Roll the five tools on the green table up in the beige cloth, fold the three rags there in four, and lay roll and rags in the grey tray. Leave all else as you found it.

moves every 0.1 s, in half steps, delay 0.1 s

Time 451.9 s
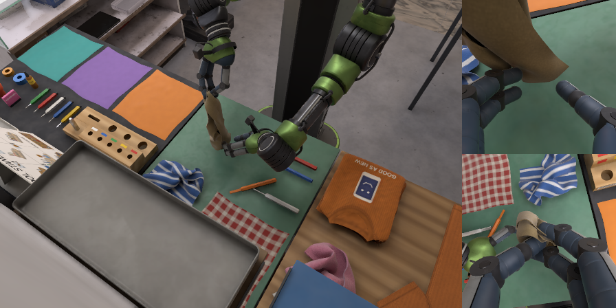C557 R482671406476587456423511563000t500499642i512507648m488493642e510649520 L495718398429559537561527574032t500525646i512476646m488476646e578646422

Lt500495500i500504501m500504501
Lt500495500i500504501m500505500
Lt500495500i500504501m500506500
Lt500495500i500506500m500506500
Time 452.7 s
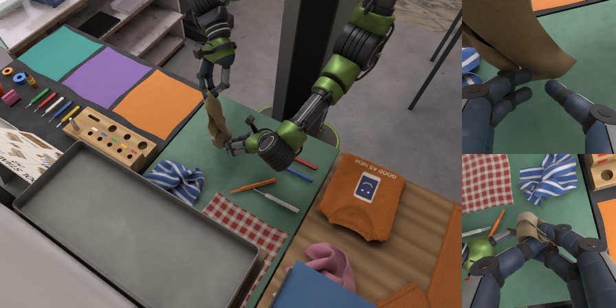C557 R482671406476587456423511563000t500499642i512507648m488493642e510649520 L495718398429559537561527574011t500514646i512486647m488487647e578646422

Lt500495500i500506500m500506500
Lt500495500i500506500m500506500
Lt500495500i500506500m500506500
Lt500495500i500507499m500506499
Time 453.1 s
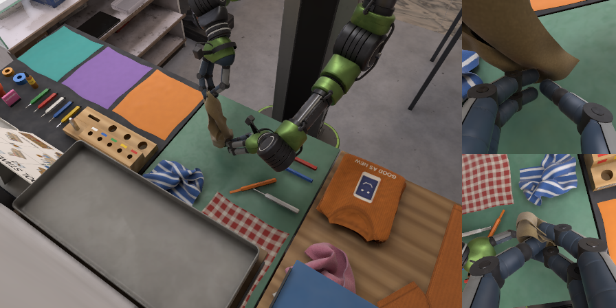C557 R482671406476587456423511563000t500499642i512507648m488493642e510649520 L495718398429559537561527574000t500508646i512493647m488494647e578646422

Lt500495500i500507499m500506499
Li500503499m500502499
Lt500495497i500504498m500505498
Lt500490495i500508496m500509496
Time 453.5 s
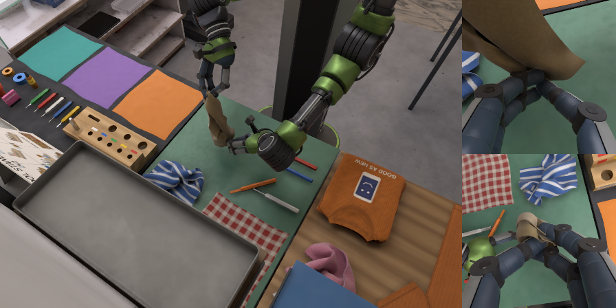C557 R482671406476587456423511563000t500499642i512507648m488493642e510649520 L495718398429559537561527574000t500505646i512496647m488496647e578646422

Lt500486493i500512495m500512495
Lt500487493m500512495
Li500511495m500511495
hold
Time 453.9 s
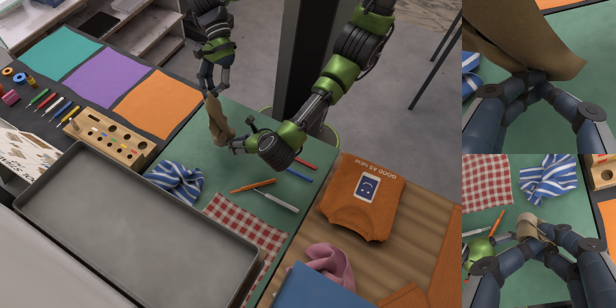C557 R482671406476587456423511563000t500499642i512507648m488493642e510649520 L495718398429559537561527574000t500503645i512498647m488498647e578646422

L499498502t500488494i500510495
hold
hold
hold
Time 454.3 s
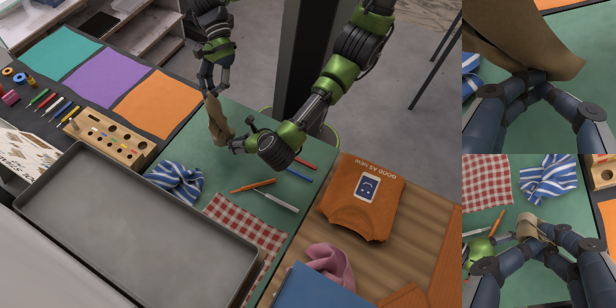C557 R482671406476587456423511563000t500499642i512507648m488493642e510649520 L495718398429559537561527574000t500503645i512498647m488498647e577646422

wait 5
R505512504504496501500 L522492494498496496500
R508526506507492500500 L541484486496490489500t500496496i500502497m500503497
R510538507509490502500 L555480481495486486500t500513500i500486500m500486500
R510540507509490502500 L553482483494486485500t500523501i500474500m500476500
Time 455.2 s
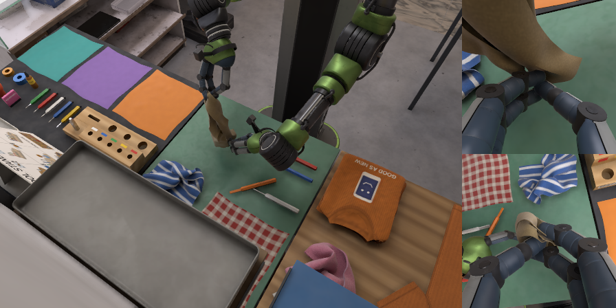C557 R482674407477588458421509561000t500499642i512507648m488493642e510649520 L498717396430562534560526576000t500504644i512498646m488498646e582648425

R508542509509488502500 L547486488492486487500t500525502i500476501
R506542509510488503500 L540490490492486487500t500518501i500482501m500481501
R499544512512486501500 L535494494492486484500i500491500m500489500
R490544513512484501500 L531498496492486481500m500494500
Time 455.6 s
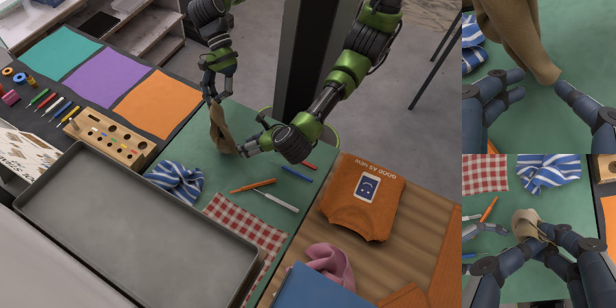C557 R483681408478590461417504556000t500499642i512507648m488493642e510649519 L507715393432569526555525580038t500529646i512473647m488474647e587650431

R478546519513482500500 L528500499491484478500
R470548523514482501500 L524500501493484480500
R466546525514482501500 L519500505493486480500
R466546525514484501500 L514500505492486481500
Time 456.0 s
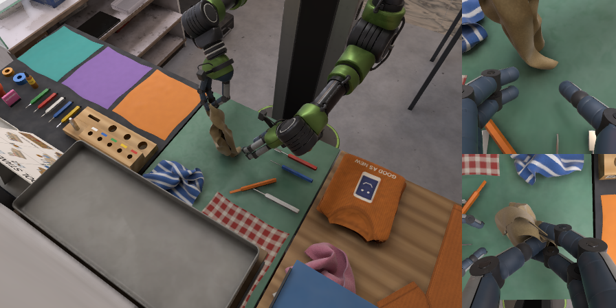C557 R480690411482592466412500547000t500499642i512507648m488493642e510649516 L511715393440578516551522584043t500531646i512470647m488470647e590651435

R467542523511486498500 L505502506492490481500
R467540520508488496500 L500502507492492484500
R470538517505488496500 L494502508495496486500
R471538518505488496500 L491502508495498486500
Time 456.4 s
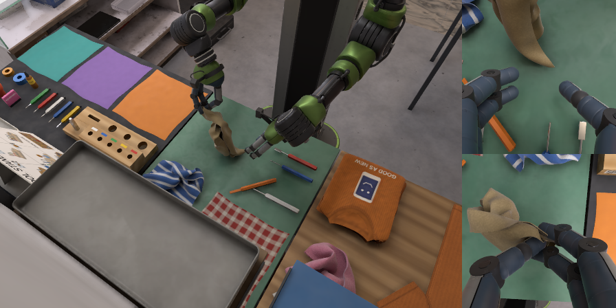C557 R474697415486595471408498539000t500499642i512507648m488493642e510650511 L512716393448585509548520585043t500531646i512470647m488470647e591651436

R472536517505488496500 L487502510495498486500
R472536517506488495500 L486502512495498486500
R472538517505488494500 L485502514495498486500
R472540517505490494500 L485502514497498488500
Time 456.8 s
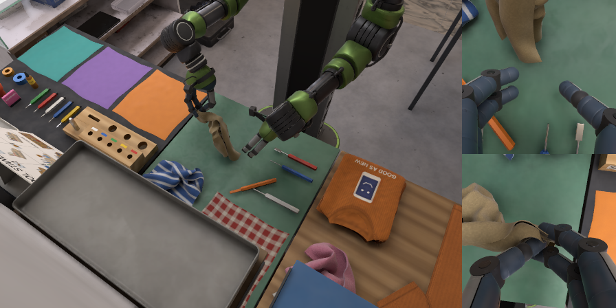C557 R469704418491596473405500532000t500499642i512508648m488493642e509651507 L510716395455589506548519586043t500531646i512470647m488470647e588650435

R472542517505490494500 L483502512497498488500
R472544517505488494500 L486504512495496486500
R472548517505486494500 L486504512495496486500
R472550517506486492500 L485504514494498488500
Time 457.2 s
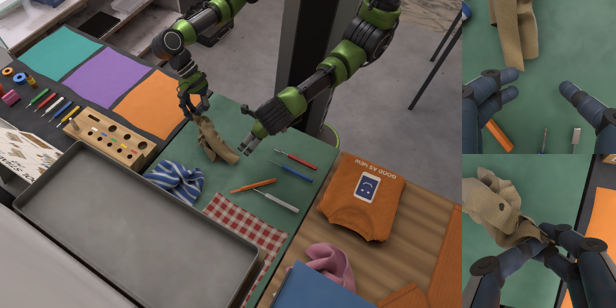C557 R464712420497597475403503526000t500499642i512508648m488493642e506651502 L508717397462593503548517586043t500531646i512470647m488470647e586650434

R474552515506488492500 L483504512496498489500
R476550515506488492500 L483504512496498489500
R483534512
R492516507 L495500506498500496500
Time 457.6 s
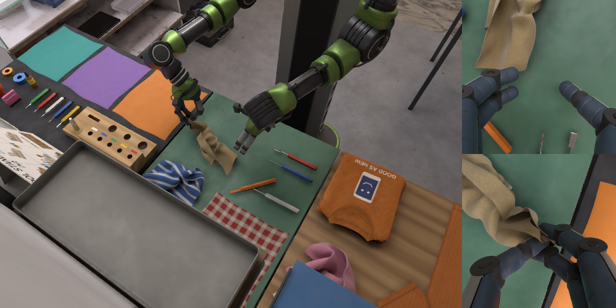C557 R459721423503597478402508518000t500499642i512508648m488493642e501651497 L505718399469595500548516586043t500531646i512470647m488470647e583649433

hold
hold
hold
hold
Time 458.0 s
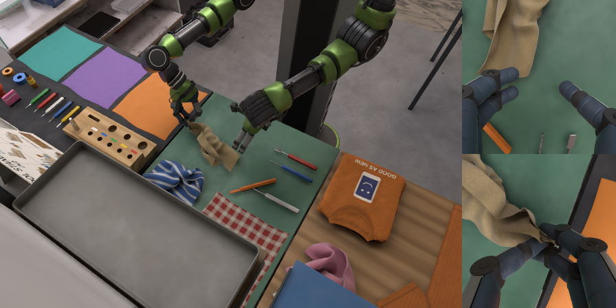C557 R459722424504598478402508518000t500499642i512508648m488493642e501651497 L504718399470595499548516586043t500531646i512470647m488470647e582649433

hold
L503500500
R501498498 L503500500
L503500500
hold
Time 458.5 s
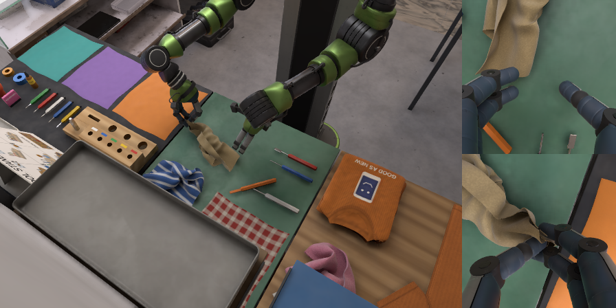C557 R459722423504598478402508518000t500499642i512508648m488493642e501651497 L504718399470595500548516586043t500531646i512470647m488470647e582649433

hold
hold
hold
hold
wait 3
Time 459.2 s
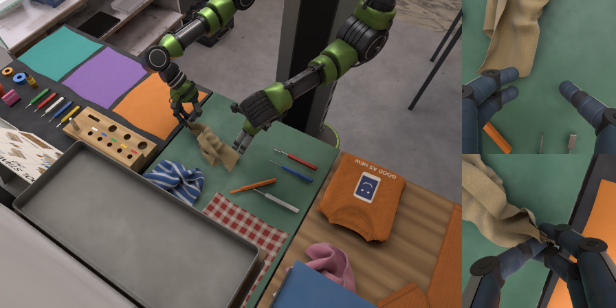C557 R459722423504598478402508518000t500499642i512508648m488493642e501651497 L504718399470595499548516586043t500531646i512470647m488470647e582649433

hold
hold
hold
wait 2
L487496480496506495500t500498500i500501500m500502500
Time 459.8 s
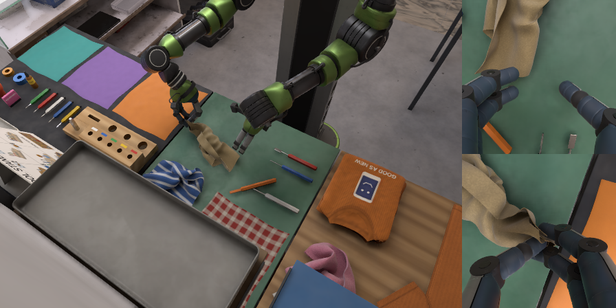C557 R459722423504598478402508518000t500499642i512508648m488493642e501651497 L504718399470595499548516586043t500531646i512470647m488470647e582649433

L472496461494514491500t500494498i500504499m500505499
L460494450492520487500t500496499i500502499m500503499
R500500500 L461496453494520485500t500499500i500501500m500501500
L463496459492520484500t500502501
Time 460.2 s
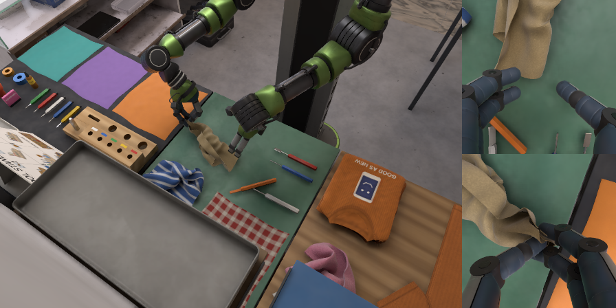C557 R459722423504598478402508518000t500499642i512508648m488493642e501651497 L501718394474597499554516582037t500527645i512473646m488473646e575647429

L468496466491520486500
L475500473491518488500m500499500
L479502479493514490500
L480508483494512491500
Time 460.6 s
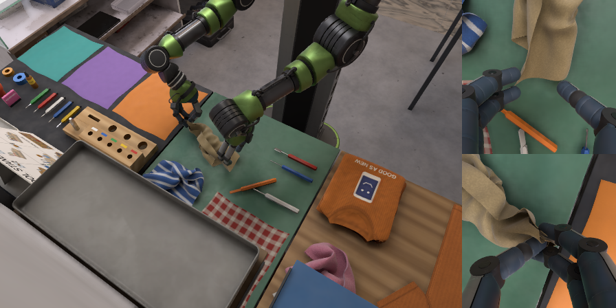C557 R459722423504598478402508518000t500499642i512508648m488493642e501651497 L494718386483598497566514574039t500529646i512472646m488472647e562641421

L481512485494510491500
L483516490494510491500
L485516494494510491500
L491512498
